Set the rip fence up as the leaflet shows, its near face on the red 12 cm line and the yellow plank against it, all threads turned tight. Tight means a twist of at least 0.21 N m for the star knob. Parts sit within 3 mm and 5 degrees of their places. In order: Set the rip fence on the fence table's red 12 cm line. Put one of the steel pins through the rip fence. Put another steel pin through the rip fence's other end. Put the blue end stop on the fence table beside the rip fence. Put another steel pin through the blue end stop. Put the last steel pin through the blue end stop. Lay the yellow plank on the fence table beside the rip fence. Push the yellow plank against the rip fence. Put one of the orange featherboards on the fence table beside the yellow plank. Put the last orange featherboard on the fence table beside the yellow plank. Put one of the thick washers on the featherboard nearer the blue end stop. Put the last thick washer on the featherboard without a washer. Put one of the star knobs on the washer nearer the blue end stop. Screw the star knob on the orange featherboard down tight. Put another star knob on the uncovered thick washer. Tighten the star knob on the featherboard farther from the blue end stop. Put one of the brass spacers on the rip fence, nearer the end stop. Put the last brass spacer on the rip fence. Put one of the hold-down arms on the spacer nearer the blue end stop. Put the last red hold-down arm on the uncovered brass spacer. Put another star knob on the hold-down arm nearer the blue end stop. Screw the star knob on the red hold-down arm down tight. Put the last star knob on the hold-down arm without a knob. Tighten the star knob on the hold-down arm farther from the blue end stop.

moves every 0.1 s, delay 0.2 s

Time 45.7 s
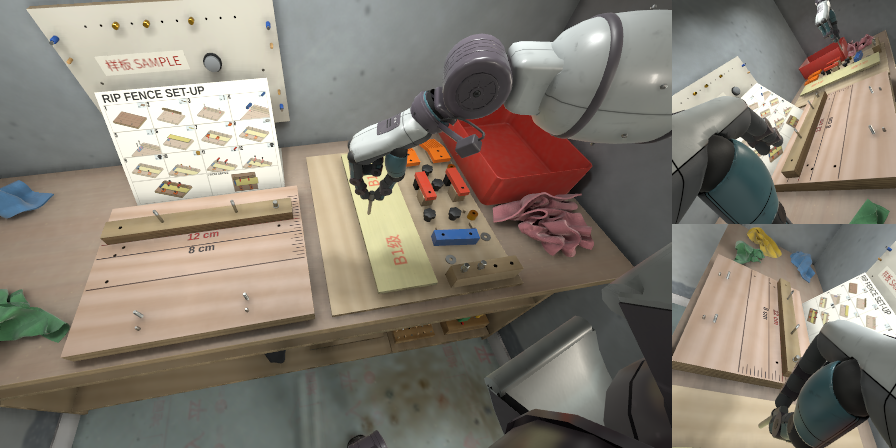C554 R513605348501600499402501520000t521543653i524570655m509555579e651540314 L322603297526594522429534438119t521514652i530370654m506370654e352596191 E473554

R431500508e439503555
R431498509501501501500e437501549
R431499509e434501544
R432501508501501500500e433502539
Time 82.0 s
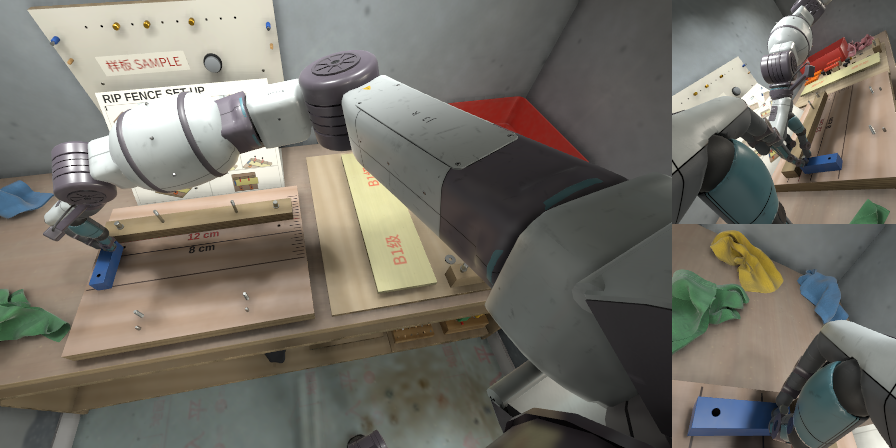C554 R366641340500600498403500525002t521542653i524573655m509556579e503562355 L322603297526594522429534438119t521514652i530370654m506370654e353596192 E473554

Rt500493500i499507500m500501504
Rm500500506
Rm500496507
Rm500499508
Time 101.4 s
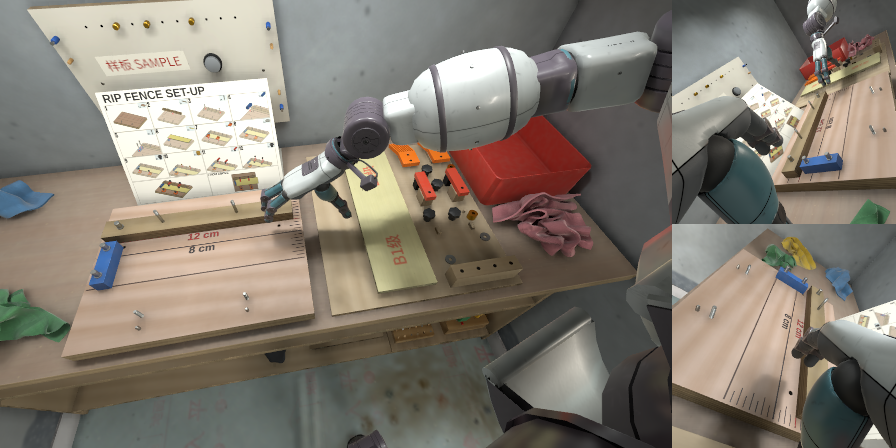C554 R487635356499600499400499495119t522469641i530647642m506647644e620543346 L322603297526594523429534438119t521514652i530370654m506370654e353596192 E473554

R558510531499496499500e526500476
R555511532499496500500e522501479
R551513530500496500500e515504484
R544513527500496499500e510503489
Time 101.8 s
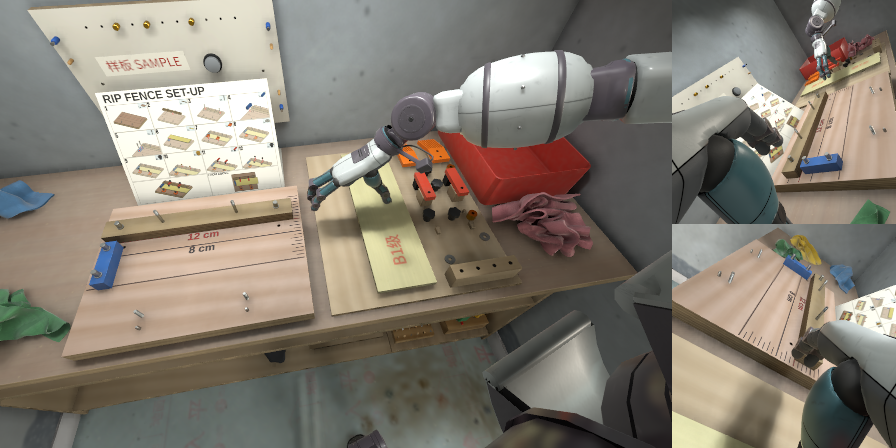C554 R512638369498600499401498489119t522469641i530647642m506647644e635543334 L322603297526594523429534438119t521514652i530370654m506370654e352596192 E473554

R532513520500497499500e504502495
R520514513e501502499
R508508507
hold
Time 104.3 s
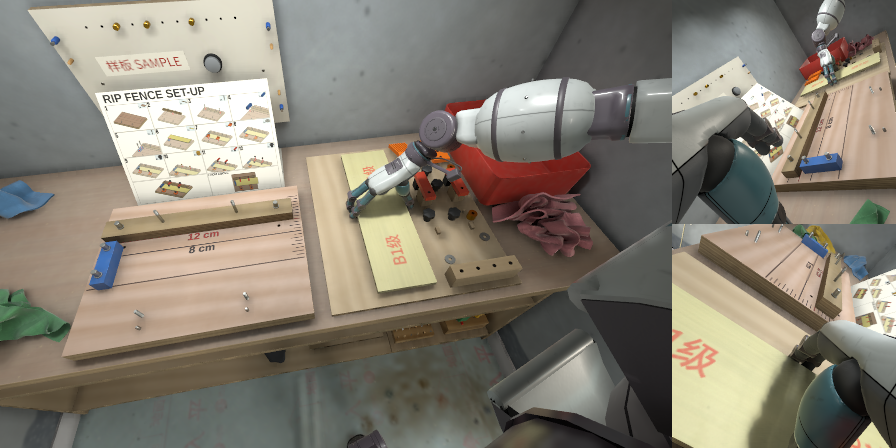C554 R531657378498600499401498483119t521477647i530639649m506638651e637548331 L322604297526594522429534438119t521514652i530370654m506370654e353596192 E473554

Rt501522505i500480506m500492501
Rt501524506i500481505m500491501
Ri499481505
R502504500i499480505
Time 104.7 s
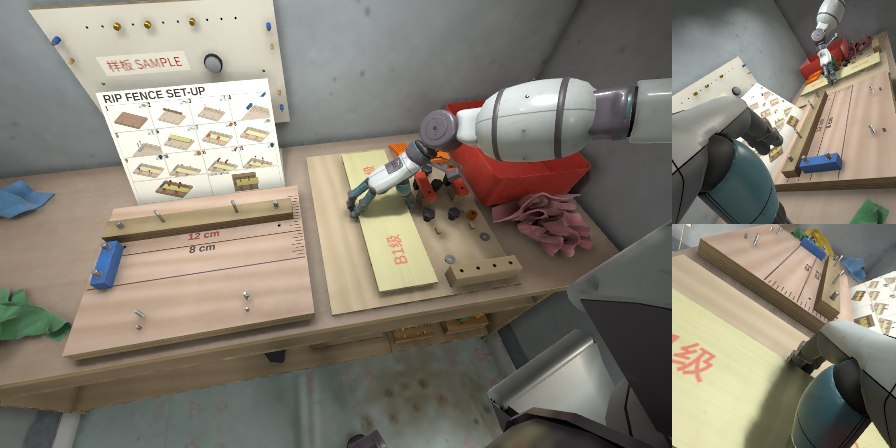C553 R530656378497600499402497483119t522477646i530635651m506633652e638548331 L322604297526594522429534438119t521514652i530370654m506370654e353596192 E473554

Ri499480505
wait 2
R502493500
R501481499
R499472499t499521504i500482504m500490501
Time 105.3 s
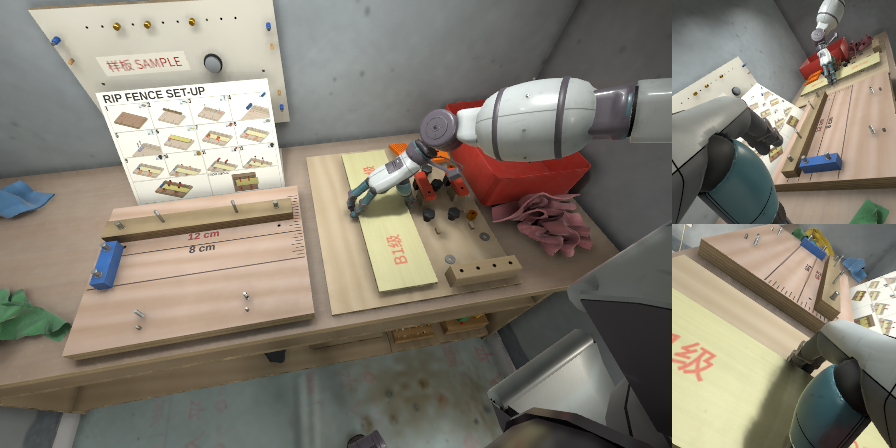C553 R531656378497600499402497483119t522478647i530636651m506633652e638548331 L322604297526594522429534438119t521514652i530370654m506370654e353596192 E473554

R495471495501502499500t499518504i500482504m500488503
R483474484500509500500t500514503e507490493
R471477474500516500500t500507503i500498501m500497502
R473485476500514500500t500485499i501518496m500509499
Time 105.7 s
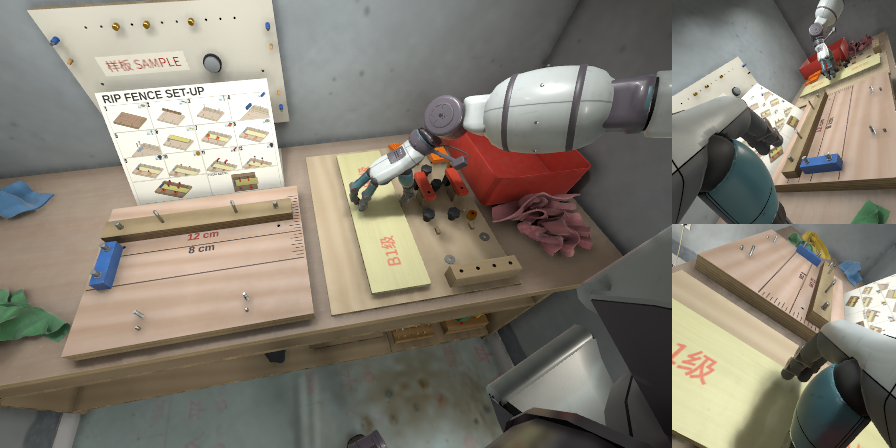C554 R530646377498600499401498484099t522499652i529614657m506623654e640546328 L322603297526594522429534438119t521514652i530370654m506370654e352596192 E473554

R486494488500507500500
hold
hold
R500500500500500500500
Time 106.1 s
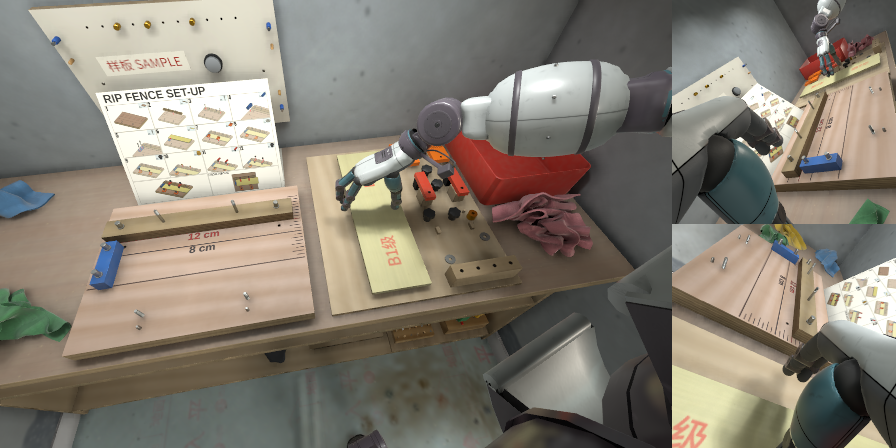C553 R521639369499600500400499501114t522492653i530625655m506627655e642543327 L322604297526594522429534438119t521514652i530370654m506370654e353596192 E473554

hold
hold
hold
R501501501
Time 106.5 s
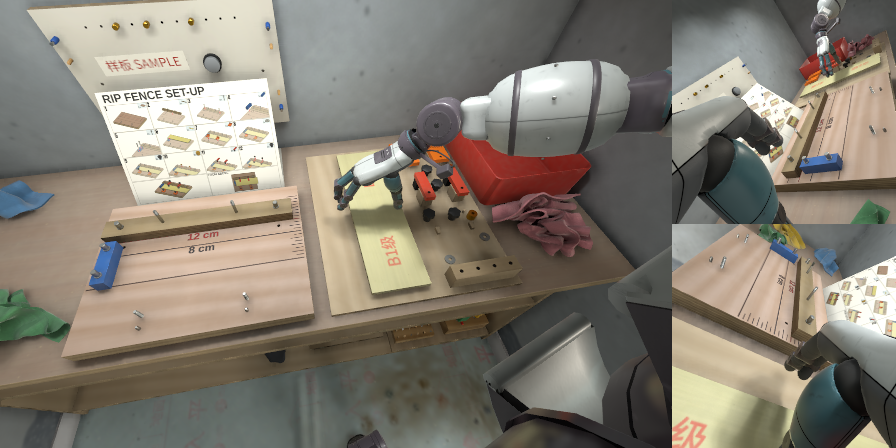C554 R520639368498600500400498502119t522487652i530629654m506629654e642543326 L322603297526594522429534438119t521514652i530370654m506370654e352596192 E473554

hold
hold
hold
hold
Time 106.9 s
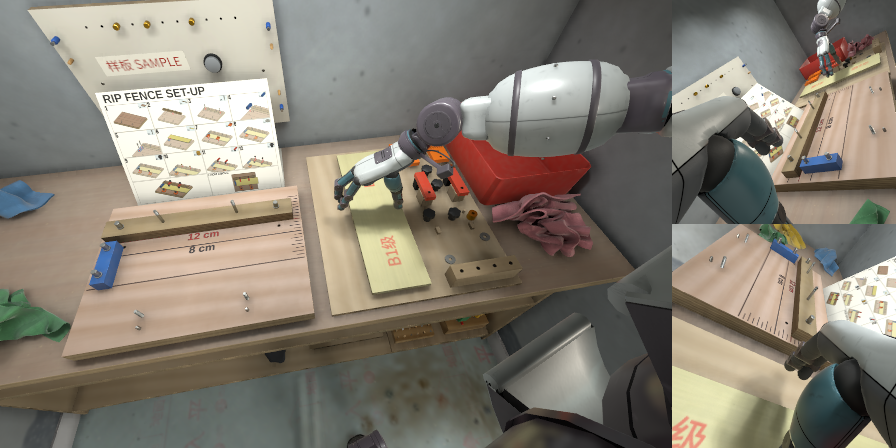C554 R521639369499600500400499502119t522487652i530629654m506629654e642543326 L322603297526594522429534438119t521514652i530370654m506370654e352596192 E473554

hold
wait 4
Le498495496
Le493485489
Le490477483
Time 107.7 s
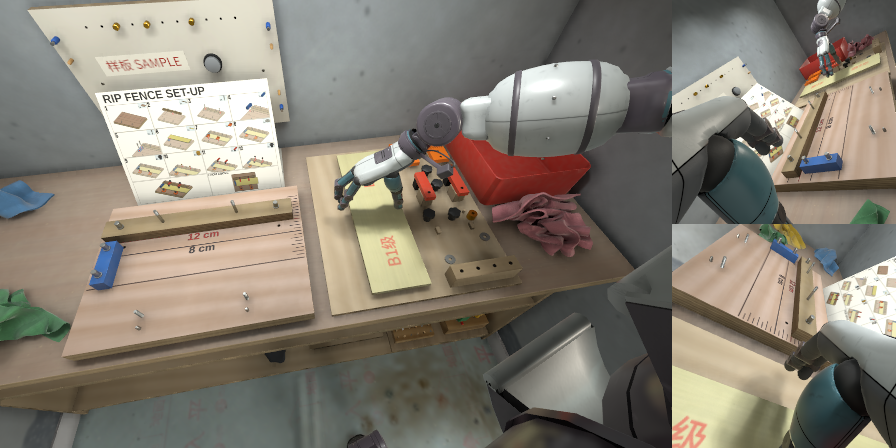C554 R521639369499600500400499502119t522487652i530629654m506629654e642543326 L322603297526594522429534438119t521514652i530370654m506370654e352596192 E473554

Le489474483
L500499500e490474484
Le491474486
Le492475488
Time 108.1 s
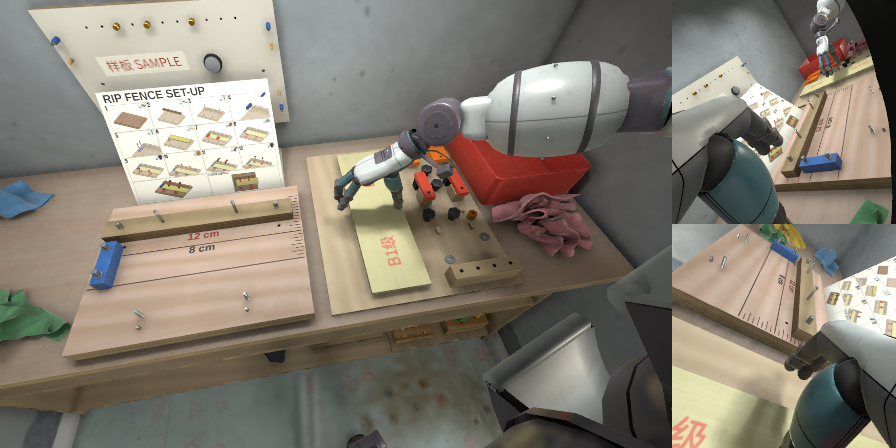C554 R521639369499600500400499502119t522487652i530629654m506629654e642543326 L322604297526594522429534438119t521514652i530370654m506370654e349587186 E473554

Le493475489
Le493476491
Le494477492
Le494477494
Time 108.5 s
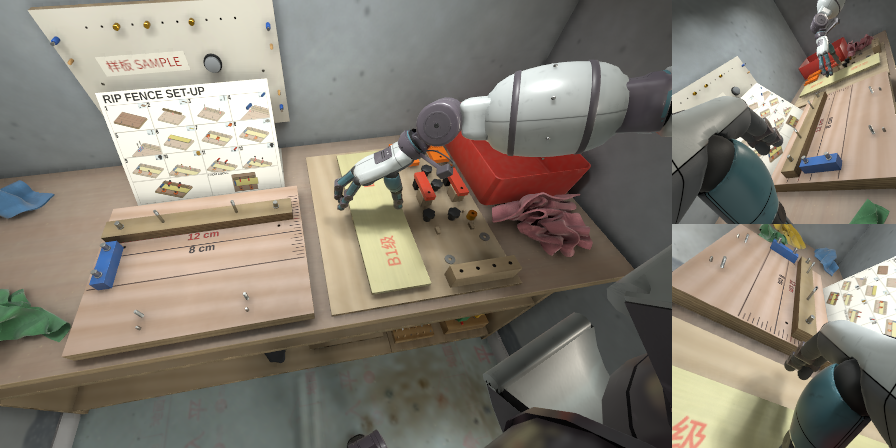C554 R521639369499600500400499502119t522487652i530629654m506629654e642543326 L322604297526594522429534438119t521514652i530370654m506370654e345577181 E473554

Le495479495
L500500500e496481496
Le497482496
Le497483498
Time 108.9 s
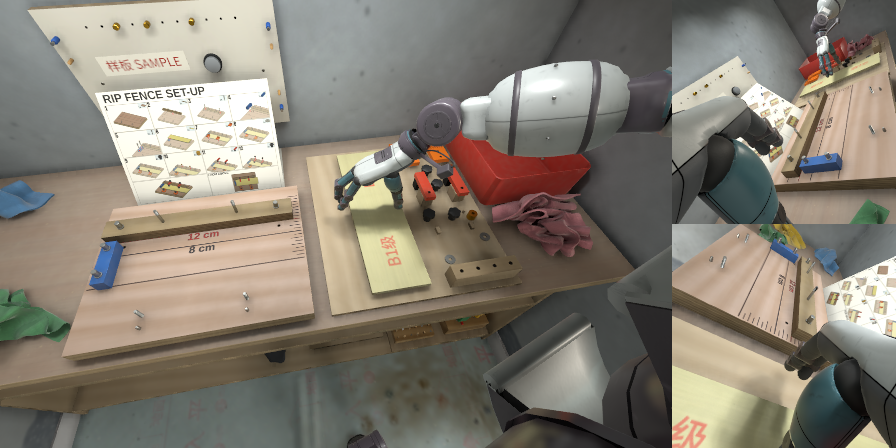C554 R521639369499600500400499502119t522487652i530629654m506629654e642543326 L322603297526594522429534438119t521514652i530370654m506370654e343567178 E473554

Le497484499
Le497485499
Le497486499
Le498487499
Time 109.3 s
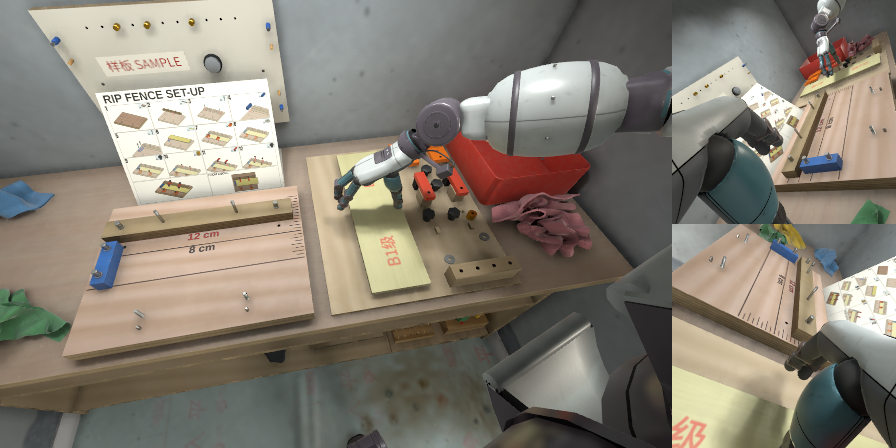C554 R521640369499600500400499502119t522487652i530629654m506629654e642543327 L321604297526594522429534438119t521514652i530370654m506370654e341560177 E473554

L500499500e498486500
Le498487501
Le498488501
hold
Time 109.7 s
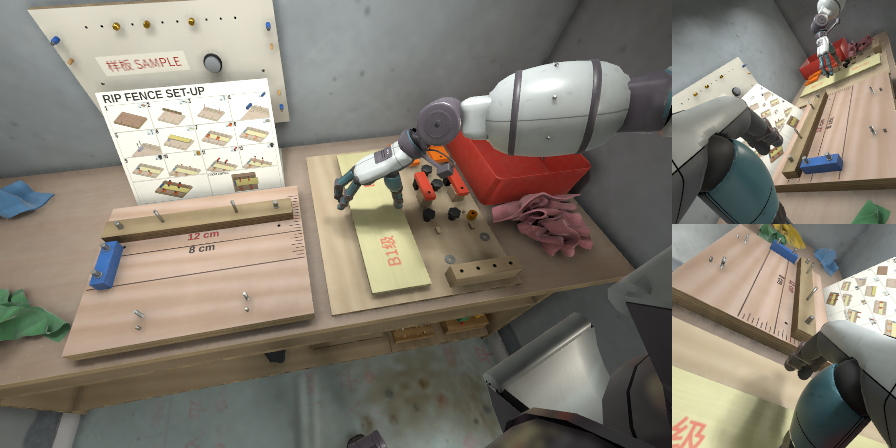C554 R521639369498600500400498502119t522487652i530629654m506629654e642543326 L322603297526594523429534438119t521514652i530370654m506370654e341553177 E473554

Le499493501
hold
hold
hold
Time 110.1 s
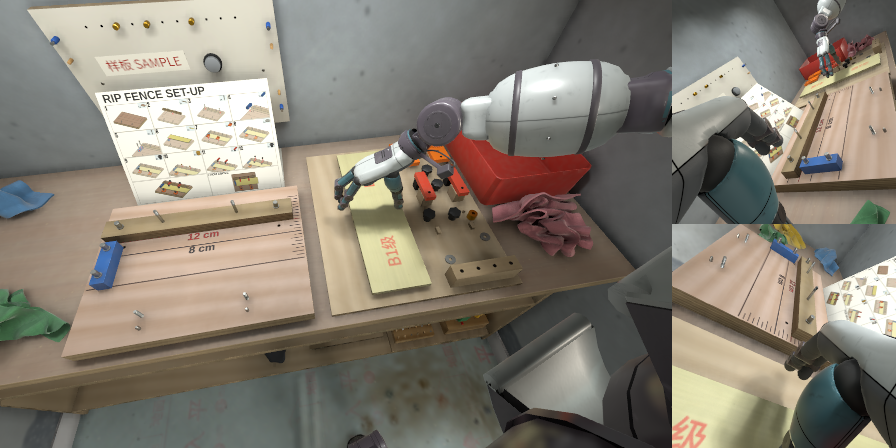C554 R521639369498600500400498502119t522487652i530629654m506629654e642543326 L322603297526594523429534438119t521514652i530370654m506370654e340550177 E473554

hold
R504499506500497500500t500502501i500499501m500499501
R509500513500494500500t500498500i500502499m500502500
R515506521500491501500t500495498i500505498m500506498
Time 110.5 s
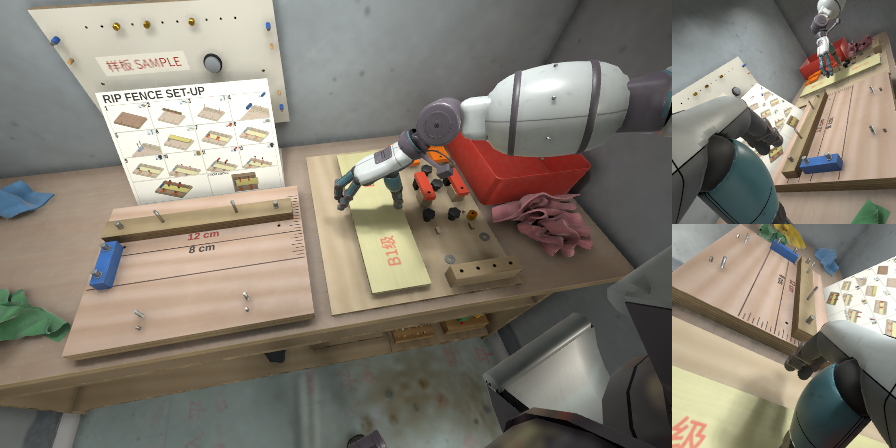C554 R521639369499600500400499501119t522487652i530629654m506629654e642543326 L322604297526594523429534438119t521514652i530370654m506370654e340549177 E473554

R519513525499489500500t500491495i500510494m500509495
R516515522499490500500t500490494i500513493m500511494
R510513515500493500500t500489493i500512492m500511493
R504508507t501490494i500511492m500510493
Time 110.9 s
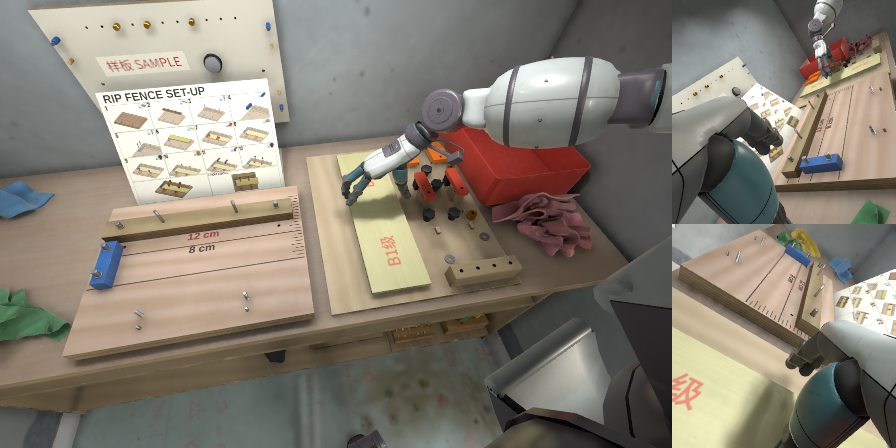C554 R527643378498600499401498487119t522479648i530634651m506636651e640544328 L322604297526594523429534438119t521514652i530370654m506370654e340549177 E473554

Rt499493495i500507495
Rt499497497
hold
R500501500
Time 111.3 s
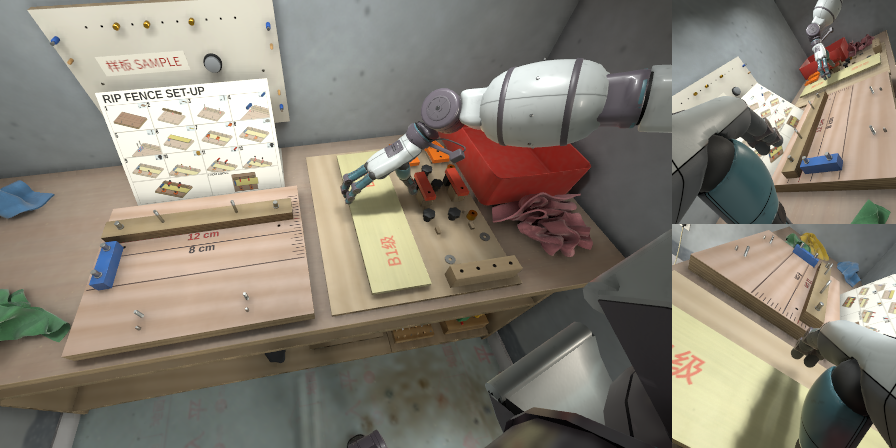C554 R529646381498600499402498483119t522469642i530646643m506647643e639546330 L322604297526594523429534438119t521514652i530370654m506370654e340549177 E473554

R498507496
R496513492
R496518492
R497520495
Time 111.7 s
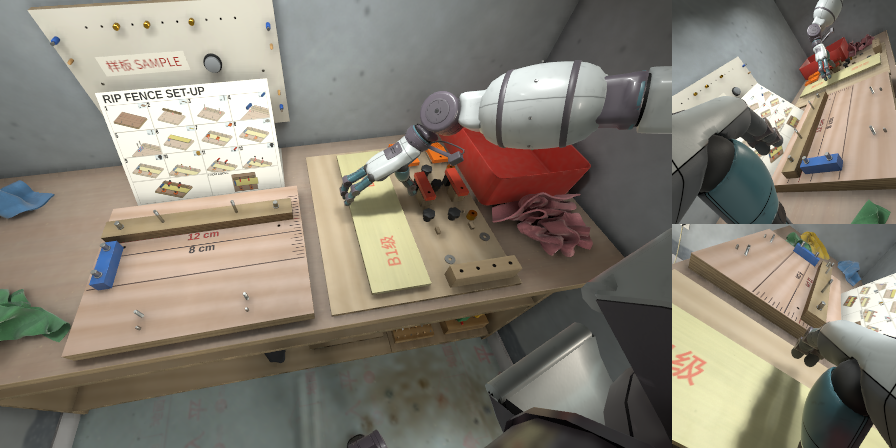C554 R529647380498600499401498483119t521469642i530647642m506648643e638546330 L322604297526594523429534438119t521514652i530370654m506370654e340549177 E473554

R499520497e494503506
R500515499500500500500
R500508500
hold
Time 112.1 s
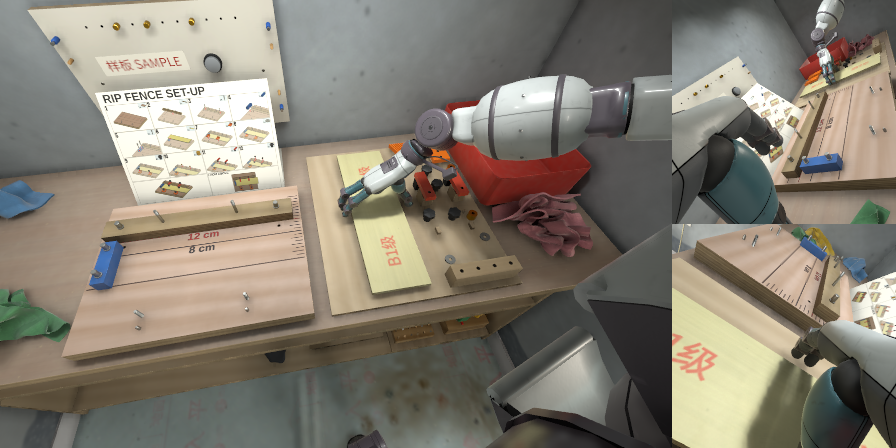C554 R528656377498600499401498483119t521469642i530647642m506648643e636548332 L322603297526594523429534438119t521514652i530370654m506370654e340549177 E473554

hold
Rt500502501i500498502m500498502
Rt500505503i500495504m500495504
Rt500508505i500491506m500492506
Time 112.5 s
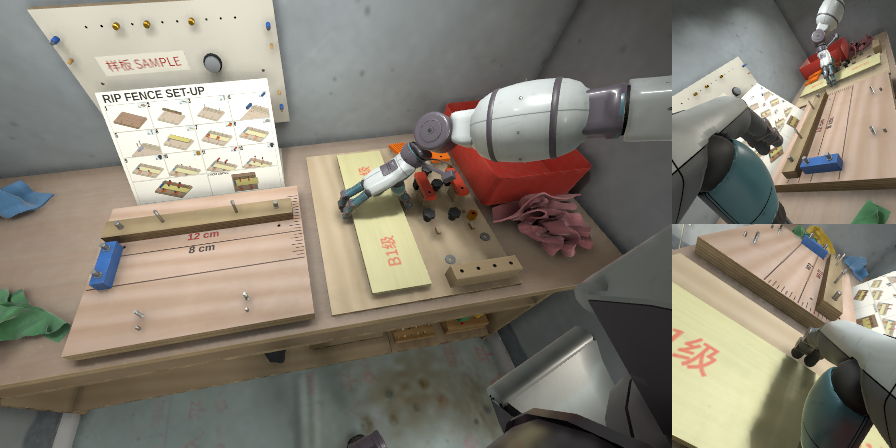C554 R528657377498600499401498483119t521469642i530647642m506648643e636548332 L322603297526594523429534438119t521514652i530370654m506370654e340549177 E473554

Rt500510507i500489507m500490507
Ri500489507m500489507
Rt500503502i500498501m500496502
Rt501503499i499492502m500499499
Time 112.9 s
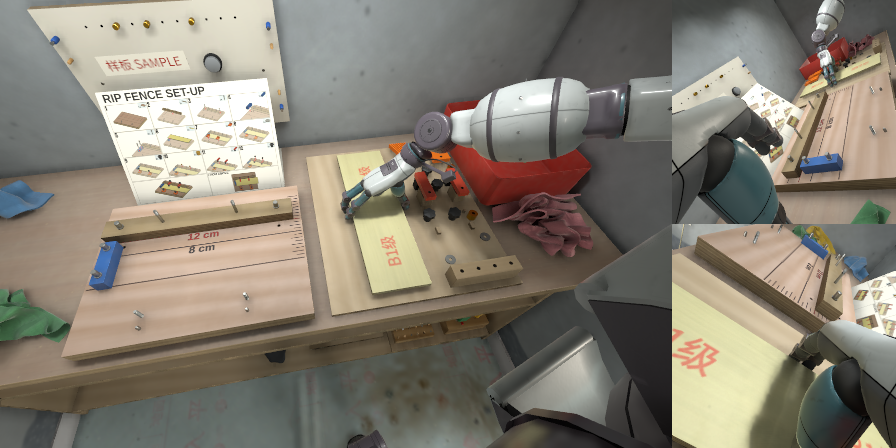C554 R528657377498600499401498483119t521477647i530639648m506640650e636548332 L322603297526594523429534438119t521514652i530370654m506370654e340549177 E473554

Rt501512502i499486504m500496499
Rt501520504i499481505m500492500
hold
Rt500522505i500478507m500488503
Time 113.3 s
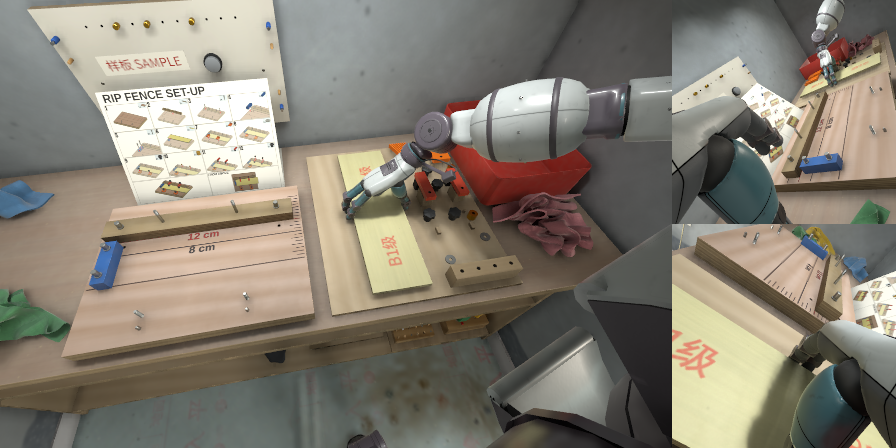C554 R528657377498600499402498483119t521479647i530636650m506635651e636548332 L322603297526594523430534438119t521514652i530370654m506370654e340549177 E473554

Rt500523505
hold
R500499500
R500490500
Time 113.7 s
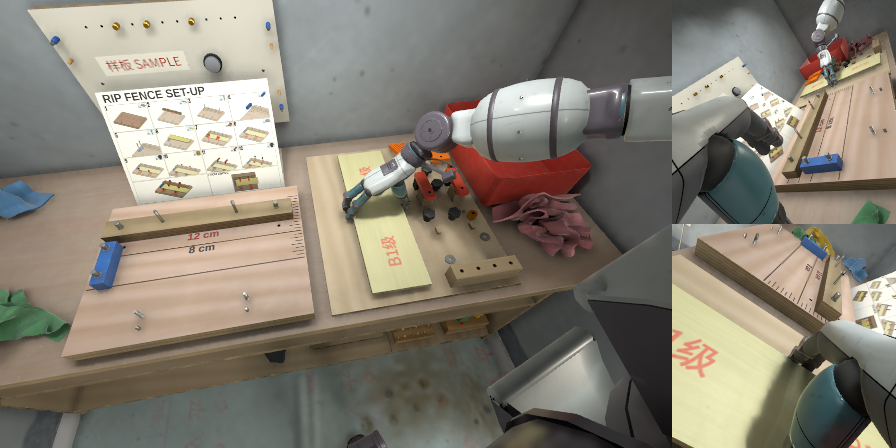C554 R528656377498600499402497483119t522480648i530637650m506635652e636548332 L322603297526594523429534438119t521514652i530370654m506370654e340549177 E473554

R499478500
R498470499
R496468495500502500500
R485471485500509500500
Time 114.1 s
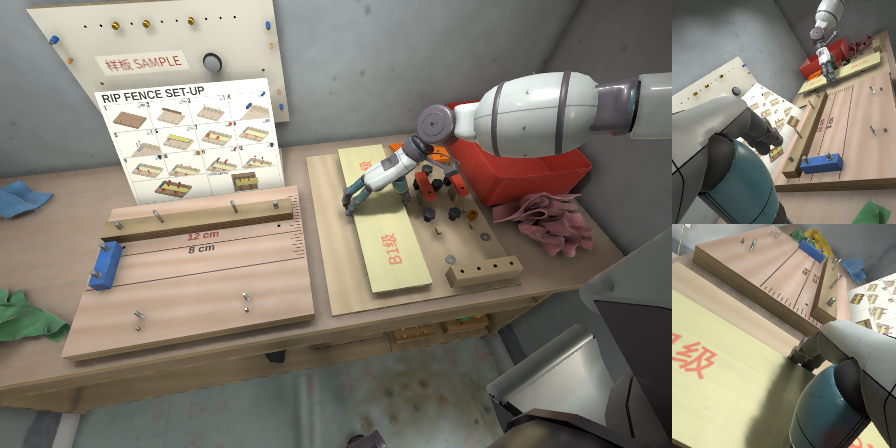C554 R527652377498600499402498483119t522480648i530637650m506635652e637547331 L322603297526594523429534438119t521514652i530370654m506370654e340549176 E473554

R473475474500515499500t498522504
R468483471500517500500e501493499
R468489473500517500500
R469491476500516500500
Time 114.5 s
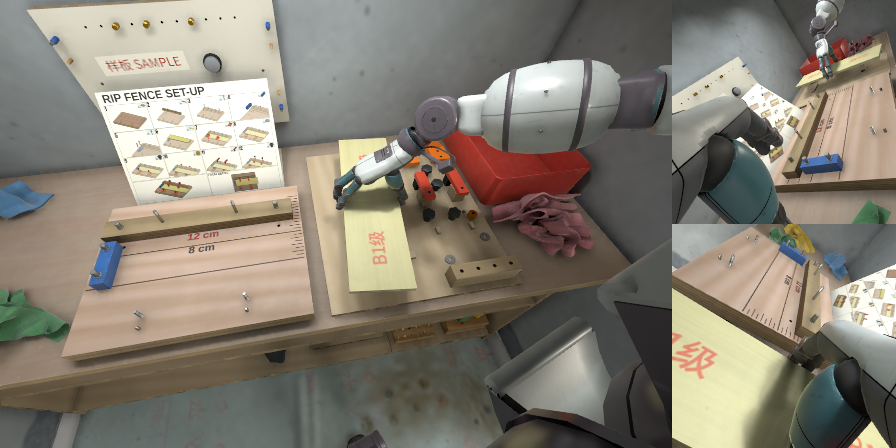C554 R519640369499600500400499498119t522481648i530637650m506635652e640544328 L322603297526594523429534438119t521514652i530370654m506370654e340549177 E473554

R469493477500516501500
R468494478500516501500
R466495477500516501500
R464495478500518501500
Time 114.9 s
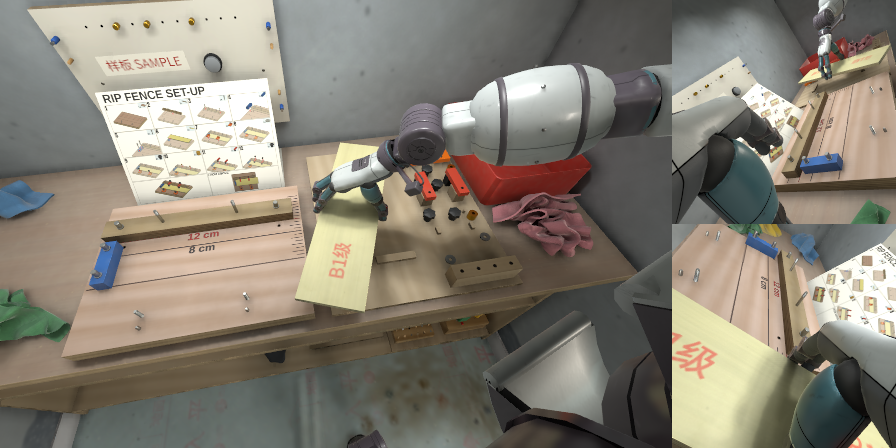C554 R508637361499600500402499519119t522481648i530637650m506635652e638543331 L322603297526594523430534438119t521514652i530370654m506370654e340549177 E473554

R460497478500520500500
R456498478500521500500
R451499478500522501500
R448499479501523501500e434528536
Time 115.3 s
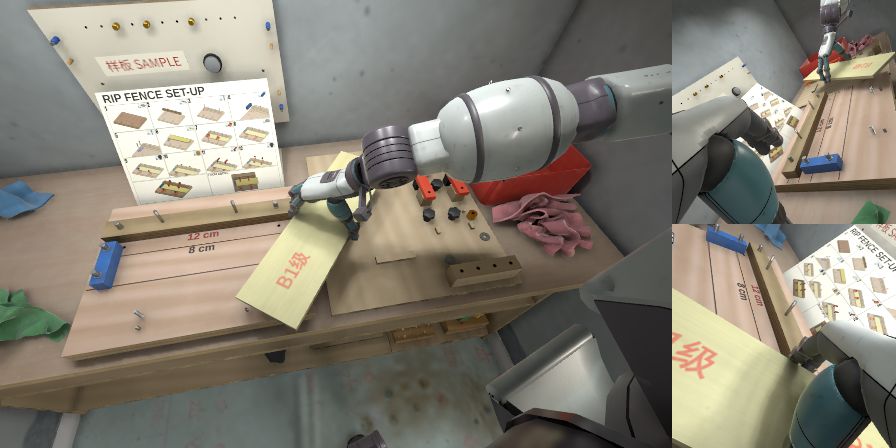C554 R490636350499600500412499548119t522481648i530637650m506635652e627548340 L322603297526594523429534438119t521514652i530370654m506370654e340549177 E473554

R446501480501524500500e422529536
R445502481500524500500e414531530
R445505483500524499500e411532523
R445507487501524499500e409530515
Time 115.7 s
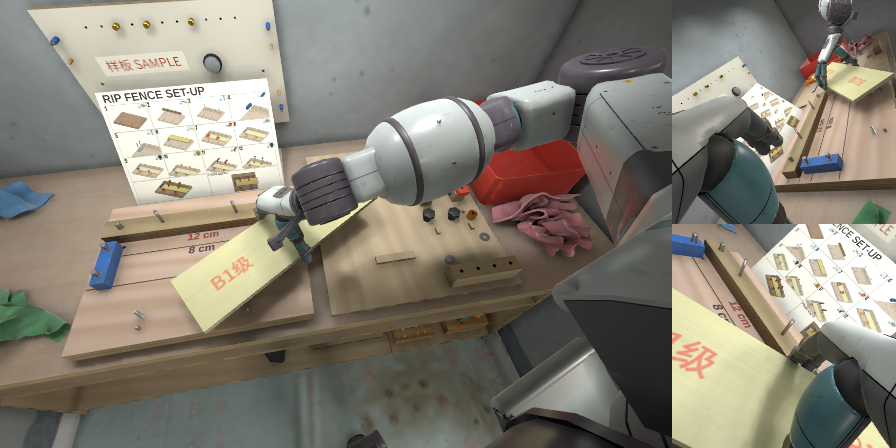C554 R468636341498600500434498575119t522481648i530637650m506635652e600560355 L322603297526594522429534438119t521514652i530370654m506370654e340549177 E473554

R446509488501523499500e411529507
R448513491501521499500e419529499
R452516494501519499500e429527493
R465517497500514500500e451520491
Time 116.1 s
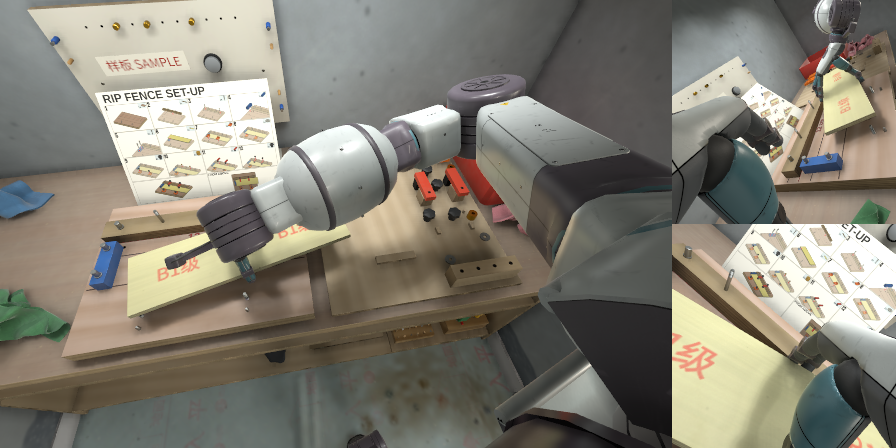C554 R445639336499600501464499593119t522481648i530637650m506635652e563573362 L322604297526594522429534438119t521514652i530370654m506370654e340549177 E473554

R481517499500508500500e473514493
R494513501e489508496
R500508500e497504498
R501502500t498523504m501488502
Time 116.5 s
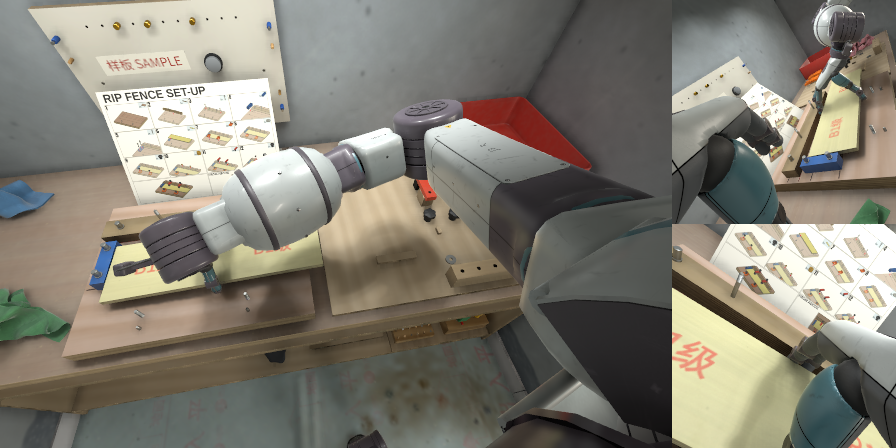C554 R432646335499600501481499598119t522481648i530637650m506635652e542582359 L322604297526594523430534438119t521514652i530370654m506370654e341549177 E473554

hold
hold
hold
R498500500500502498500
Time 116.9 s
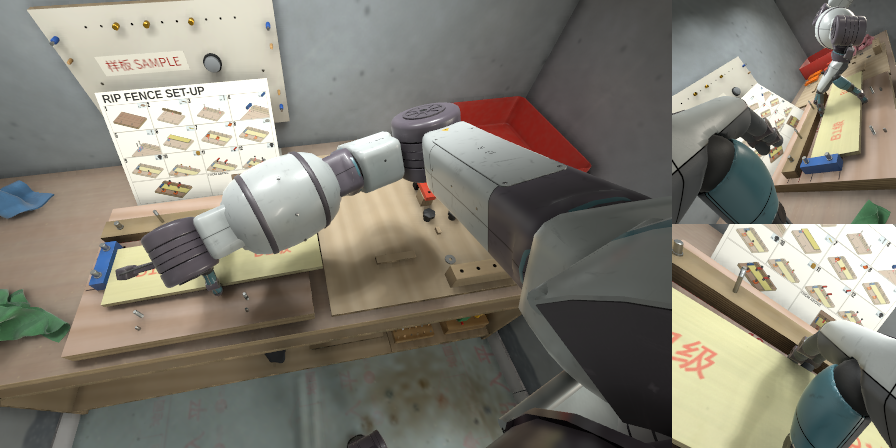C554 R432648335499600501481498598119t521481648i531637650m507635652e541584358 L322603297526594523429534438119t521514652i530370654m506370654e340549177 E473554

R497503500500503496500
R497504499499502497500
R499504500t499517503i499483505m500491501
R500503500500501499500t500506501i500494502m500497500
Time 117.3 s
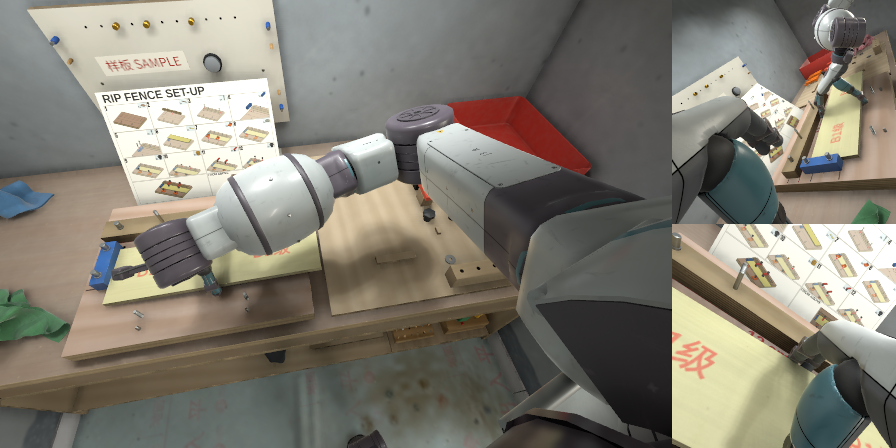C554 R431650335503600501484499599119t521481648i531637650m507635652e538584358 L322603297526594523429534438119t521514652i530370654m506370654e340549177 E473554

Rt500499500i501500500m500501500
R500501501499500500500t500499499i500499500
Rt500499499i500499500m499500500
Rt500499499i500501499m500501499
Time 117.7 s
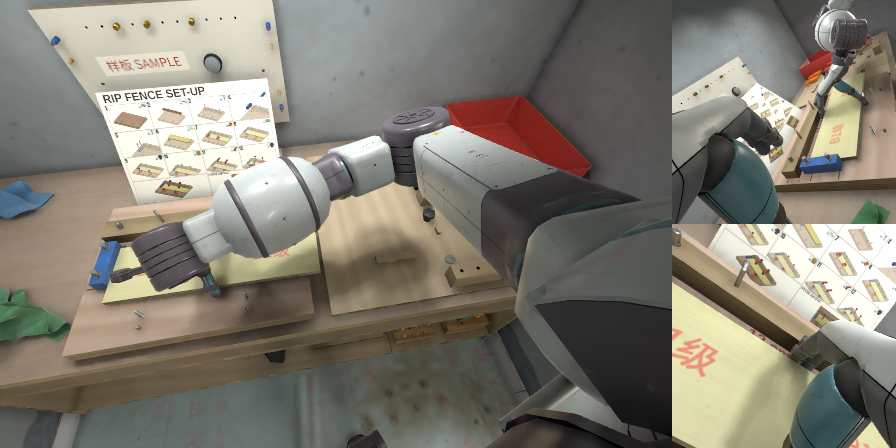C553 R431650335503600502485498599119t521480648i531639650m507637651e536585357 L322603297526594523429534438119t521514652i530370654m506370654e340549177 E473554

Rt498497498i500504498m500504498
Rt499496498i500504498m500505497
Rt497497498m500506497
Rt501499500i499502498
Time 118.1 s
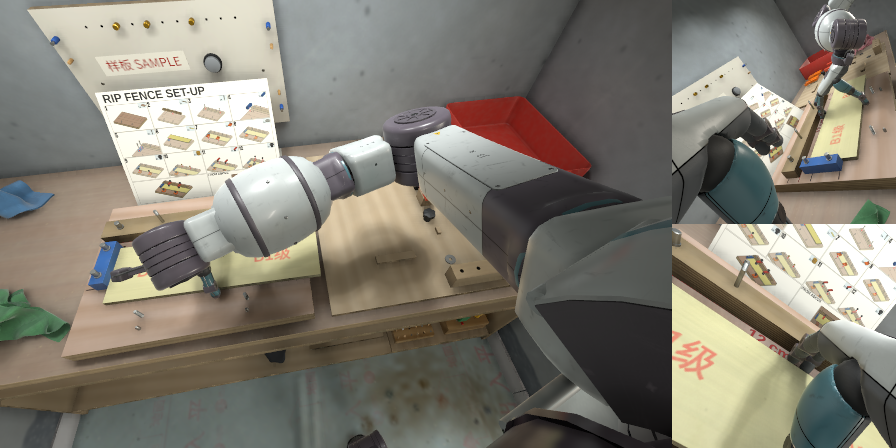C554 R431650335503600501485499599119t520477646i531640648m507638650e537585357 L322603297526594523429534438119t521514652i530370654m506370654e340549177 E473554

R500500500501500500500
R500497499505499502500t502501501m499502499
R500494497510498504500
R500492498512498504500m499500499e494495501
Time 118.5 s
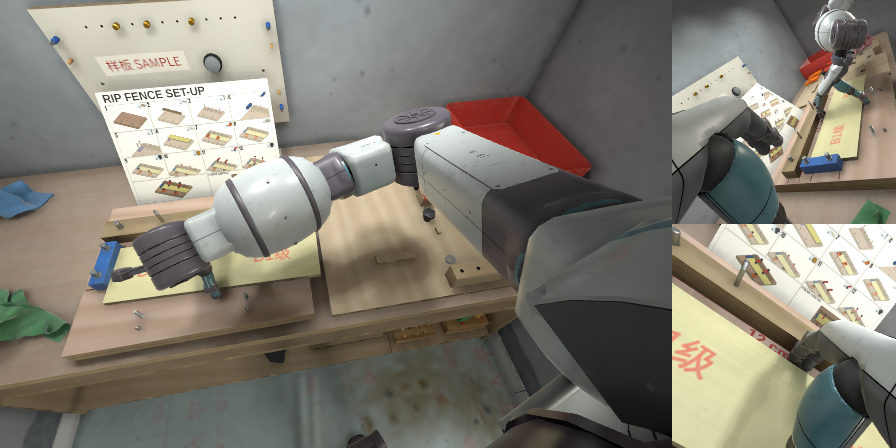C554 R431650335503600503485498599119t521475645i530643646m507642648e537585357 L322603297526594523429534438119t521514652i530370654m506370654e340549177 E473554

R499492499512499503500i500499501m500499500e492494501
R499493501511499503500i500498501e492495500
R499495503510499502500
R498497509t500501500
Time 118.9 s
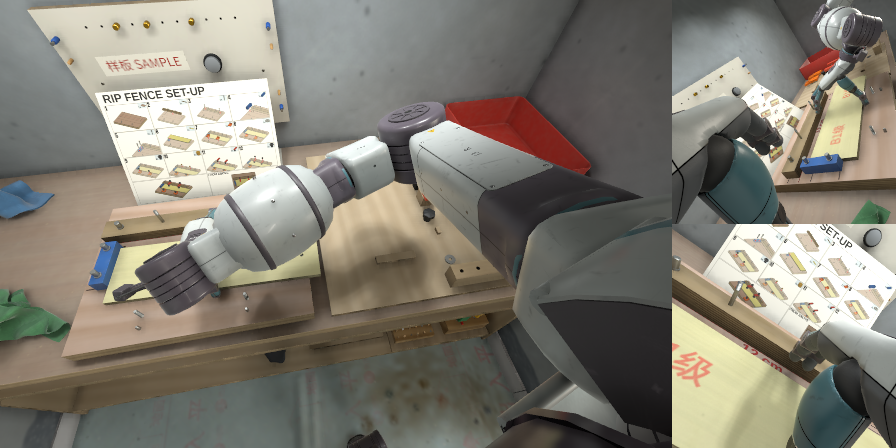C554 R430647335497598517483482597119t521475646i530643646m506642647e535584358 L322603297526594523429534438119t521514652i530370654m506370654e340549177 E473554

R498499514
R498500516
R498500513t500503501
R498500509
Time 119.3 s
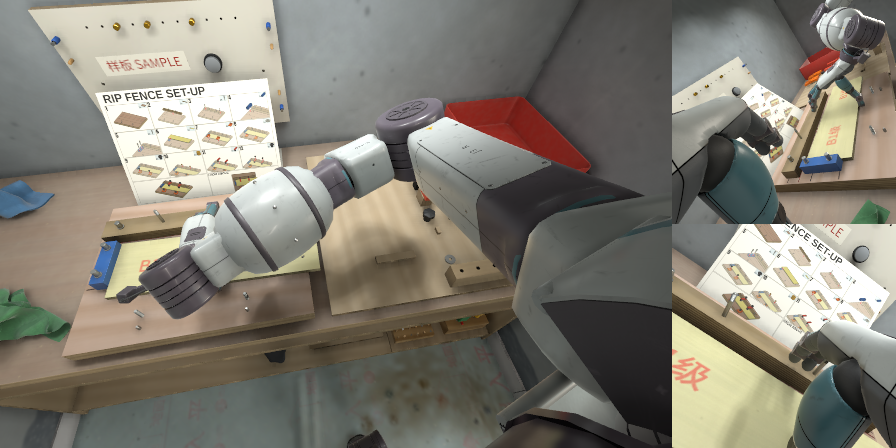C554 R430646339495596526482474595119t521474645i530641647m506642648e534582358 L322604297526594523430534438119t521514652i530370654m506370654e340549177 E473554

R499500507
Re499496501
Rt501503501
hold
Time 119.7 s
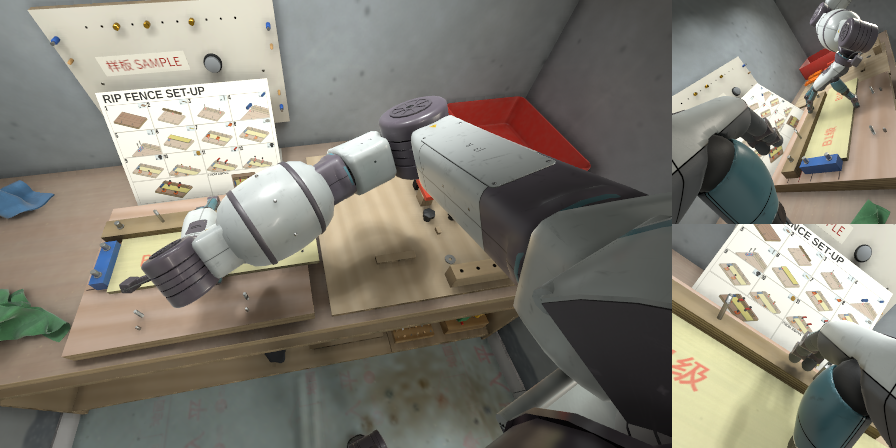C554 R429646343495597526482474595119t521475645i530641647m506642648e536582359 L322604297526594523429534438119t521514652i530370654m506370654e340549177 E473554

hold
R500494498t501503502
R501487497t501500500i500498501m500498501
R502477498t500499500i500494504m500495504
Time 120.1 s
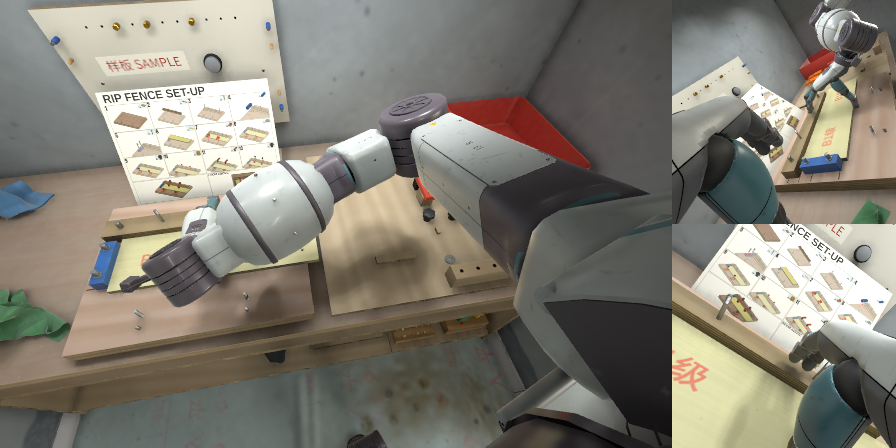C554 R429646343495596526482474595119t521475645i530641647m506642648e535581359 L322604297526594523429534438119t521514652i530370654m506370654e340549177 E473554

R507470503500498500500t500498499i500491506m500492506e508482507
R521467515499493500500i500489505m500490505e534470513
R537470526498488499500i500489504m500489503e564464514
R547477533497485499500i500490502m500489501e583465509
